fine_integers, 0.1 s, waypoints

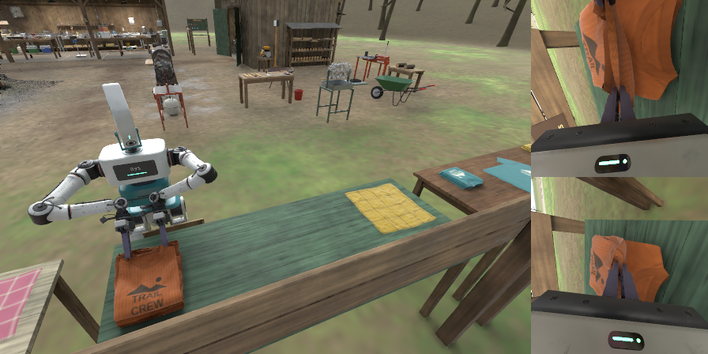R 486 -81 921, 76 2 -65, -65 -1 -76, 7. L 489 88 918, 77 1 -64, -64 -2 -77, 5. Base. Camera 1419 276 1884, -78 29 -55, 34 94 1
48614,-8119,92116,-17166,16886,-7783,682,48909,8786,91829,-17181,16816,-7897,501,0,0,0

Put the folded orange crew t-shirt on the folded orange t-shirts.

46450,-8228,88770,-17084,16758,-7948,699,46952,8749,88744,-17071,16728,-7969,0,-27,0,0
